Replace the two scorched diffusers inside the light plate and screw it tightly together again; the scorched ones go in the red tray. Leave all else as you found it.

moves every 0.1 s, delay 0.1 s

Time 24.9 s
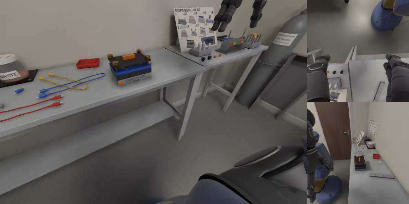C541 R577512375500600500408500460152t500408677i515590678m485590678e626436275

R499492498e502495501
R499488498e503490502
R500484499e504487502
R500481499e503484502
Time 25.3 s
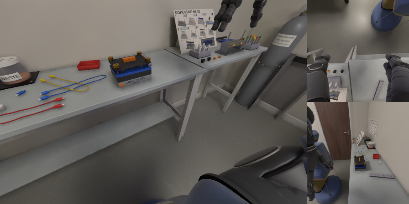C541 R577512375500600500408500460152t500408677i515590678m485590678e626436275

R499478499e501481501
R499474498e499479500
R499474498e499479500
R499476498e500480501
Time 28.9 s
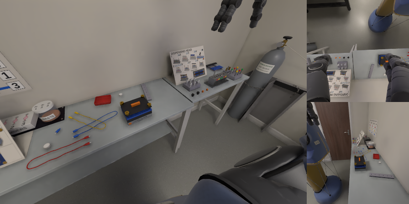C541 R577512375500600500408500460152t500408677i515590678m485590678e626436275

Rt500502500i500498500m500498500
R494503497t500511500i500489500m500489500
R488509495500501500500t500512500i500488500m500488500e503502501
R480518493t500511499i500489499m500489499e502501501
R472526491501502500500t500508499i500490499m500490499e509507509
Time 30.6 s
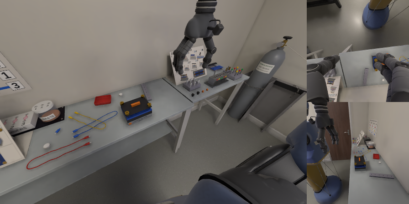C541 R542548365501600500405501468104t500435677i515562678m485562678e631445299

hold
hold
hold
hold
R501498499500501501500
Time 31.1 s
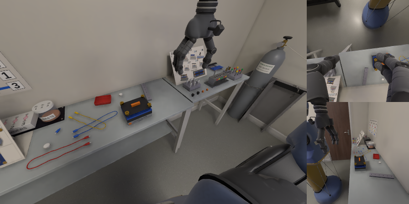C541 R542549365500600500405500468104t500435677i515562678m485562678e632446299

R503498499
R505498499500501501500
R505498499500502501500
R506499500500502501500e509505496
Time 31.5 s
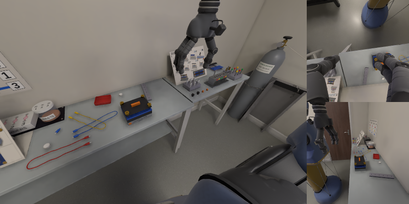C541 R543548365499600500405499469104t500436677i515562678m485562678e634447298

R507499500501502502500e510506495
R507498500501503502500e513508495
R509499499500503502500e514510495
R510499500500503502500e514511494
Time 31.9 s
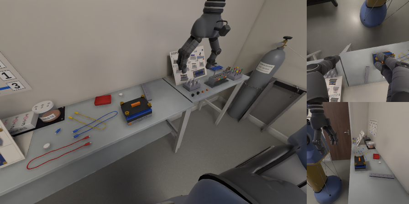C541 R547549366496600501404496473104t500436677i515562678m485562678e638450296

R510499501501504503500e516512493
R511500500501504503500e517513493
R512501500500504503500e518514494
R512501500500504503500e518515493
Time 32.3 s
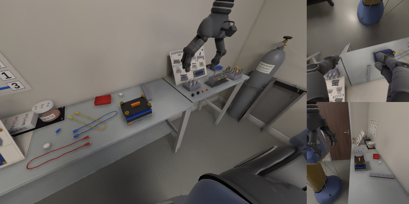C541 R551549367491600501403492478104t500436677i515562678m485562678e644454293

R512501500500504504500e519517493
R512502500500504504500e520518492
R513503500500504504500e520519493
R513504500500505504500e520521493
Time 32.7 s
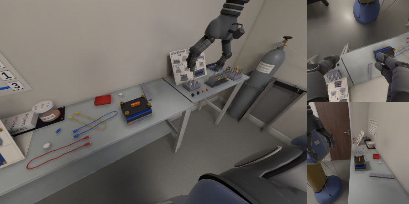C541 R557550368485599502402485485104t500436677i515562678m485562678e652461289

R512505500500505504500e521522494
R512506500500504505500e520524494
R511506500499504505500e520525494
R510507500499504505500e519526495
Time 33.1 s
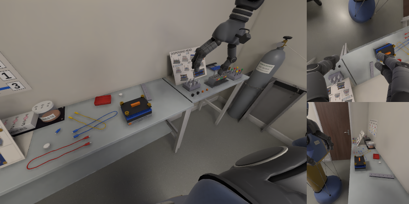C541 R563553368478597503403478491104t500436677i515562678m485562678e661470286

R509508500499504505500e519527496
R509510500499504505500e520529497
R507511500499504505500e519530498
R505511500499504505500
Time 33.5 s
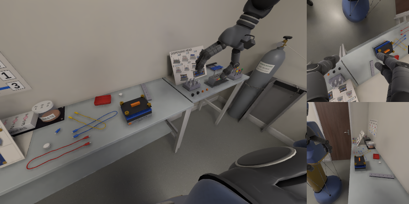C541 R567557369469595502405469498104t500436677i515562678m485562678e669482285

R504511500498503506500
R502512501498502506500
R501513501498502505500e515532503
R499513501498502505500e513533505
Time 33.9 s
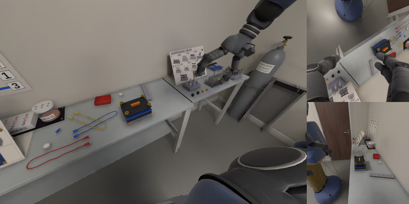C541 R569563370460592501408460503104t500436677i515562678m485562678e676495285

R496514501498502506500e512534505
R494514501498502506500e510533506
R493513501498501505500e508531508
R491513501498500505500e507532510
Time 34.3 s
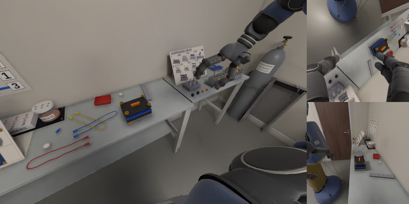C541 R568569371452588500413452508104t500436677i515562678m485562678e681510288

R489513501497500505500e505530512
R487513501497500504500e504528513
R486513501498500504500e502527512
R484512501498499504500e501525513
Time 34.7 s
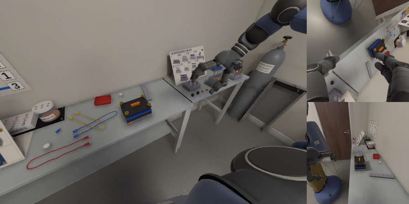C541 R563576372445584496416446510104t500436677i515562678m485562678e683524295

R483511501498499504500e500525514
R481511501497499504500e498523516
R480510501497498504500e496520517
R479510500498497503500e496518517
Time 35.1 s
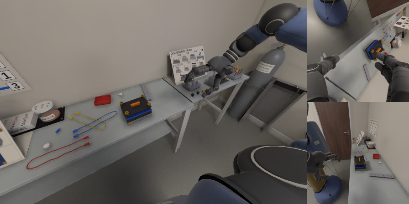C541 R556582373440580492420441511104t500436677i515562678m485562678e683537303

R478509499498497503500e495517517
R478507499498498502500e494515518
R478506499499498502500e493515518
R477506499499497502500
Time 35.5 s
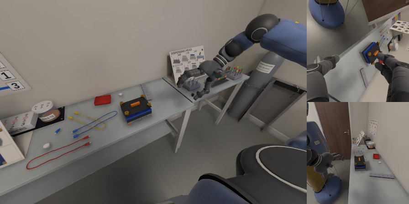C541 R546586373437577486422438510104t500436677i515562678m485562678e680545312

R475506499499496502500
R476505498498497501500
R477504497498497501500
R478503497499497500500e491507519
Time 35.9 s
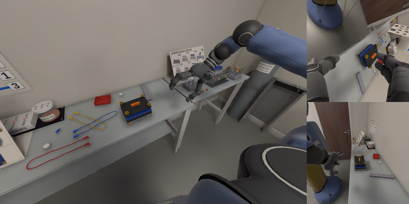C541 R537589373436575482423437508104t500436677i515562678m485562678e675551322

R478503497500497500500e490503517
R478502497500496500500e489500517
R479502497499496500500
R480501497500497499500
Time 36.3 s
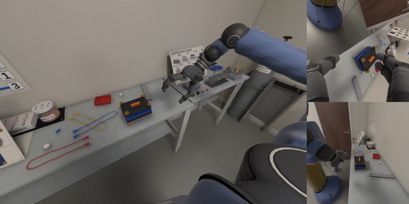C541 R527591372437575477423437505104t500436677i515562678m485562678e669554332

R481501496500497499500e490499516
R482500495500497499500e489498514
R483500496500497499500e489498514
R484501496500497499500e490498513
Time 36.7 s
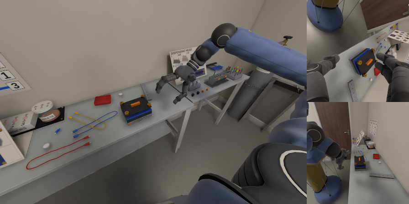C541 R520592371439575474422437502104t500436677i515562678m485562678e663554341

R485500496500498499500e491497511
R486500496500498498500e490497512
R487499496501498498500e492496512
R488499497501498499500e493497509
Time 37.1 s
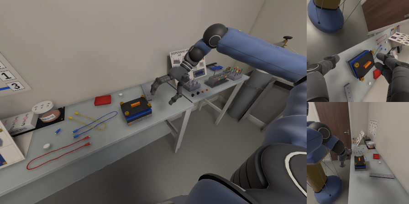C541 R513593370442576471420439498104t500436677i515562678m485562678e658552348

R489499496501498499500e494496508
R490500496501498498500e493495508
R491499497e494496506
R492498497500499499500e495496505
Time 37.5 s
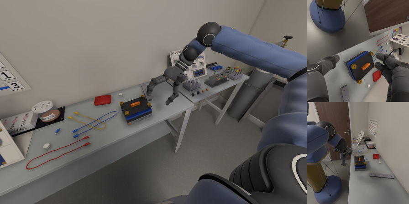C541 R508593369445578470419441495104t500436677i515562678m485562678e654549352

R493499497500498499500
R494500497
R495500497501499499500
R496499497
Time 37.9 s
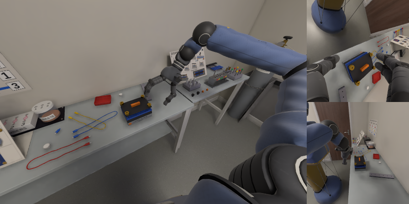C541 R505594368447579469419442493104t500436677i515562678m485562678e651549355

R496498498e499497500
R497498498500500499500e499495500
hold
hold
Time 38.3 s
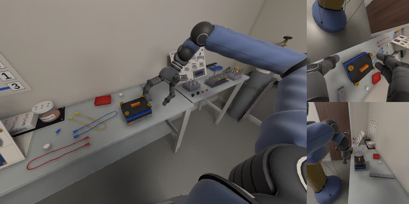C541 R504594368448580469418443492104t500436677i515562678m485562678e649547357

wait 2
R499499499
hold
R499498498
R499498497
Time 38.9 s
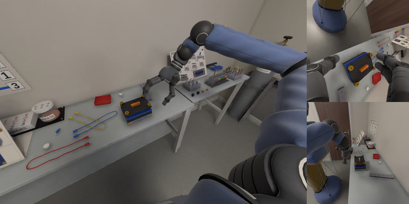C541 R504594368448580469418444492104t500436677i515562678m485562678e649547357

R499498497
hold
hold
R497499502501500498500t500504500i500496500m500496500
R495498505502501496500t500512500i500488500m500488500
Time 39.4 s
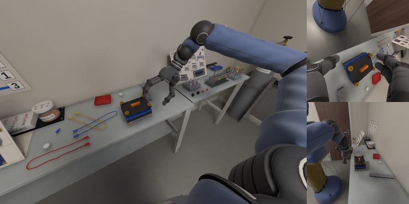C541 R504593368448580469418444492104t500436677i515562678m485562678e649547357

R492499507503502494500i500488500m500488500
R491499508504503492500t500509500i500488500m500488500e483488515
R492500509504503491500t500505500i500488500m500488500e481479514
R492500509505503490500t500504500i500488500m500488500e480474514
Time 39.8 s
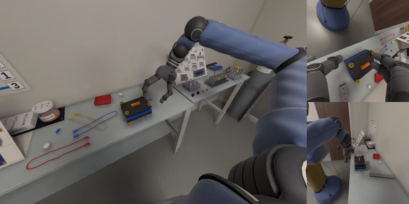C541 R501594371454585474413451493082t500447677i515551678m485551678e642543363

R491502509505504489500t500507500i500488500m500488500e477473515
R491503508505504489500t500511500i500488500m500488500e475473514
R492504508506504489500t500512500i500488500m500488500e474470512
R493505507506504489500t500512500i500490500m500489500e473470511
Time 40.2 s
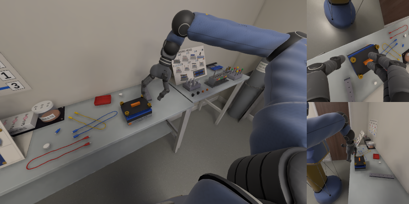C541 R498595376467592481406465495060t500454677i515537678m485537678e631531370

R494506505506504489500t500513500i500495500m500495500e472470510
R494507504505504489500t500504499i500497499m500497499e471470509
R495508502505504489500t500515496i500487497m500488497e471469507
R496508501505504490500t500503499i500498500m500498500e471471505
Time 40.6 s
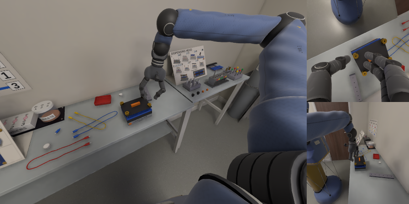C541 R496599380482598490402481499037t500468677i515528678m485528678e618517374

R497508500505503491500t500514497i500492498m500492498e474477505
R498507500504503492500t500498502i500505502m500505502e475482505
R498506499503502493500i500504501m500504501e479486504
R499505498503502495500t500494502e483487501
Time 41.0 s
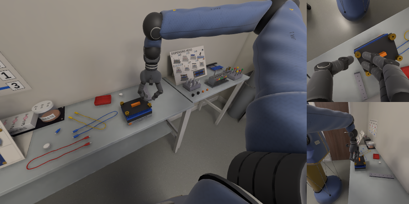C541 R495603381495600497400495504021t500478674i515521677m485521677e606506377

R499502498502501497500
hold
R500499499
hold
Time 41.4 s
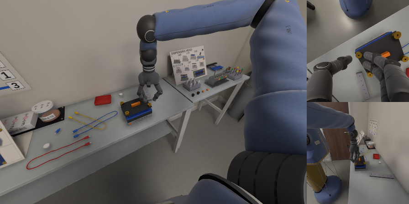C541 R495605381500600500400500505031t500472676i515526678m485526678e601501377

hold
hold
hold
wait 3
R499506499e499496499
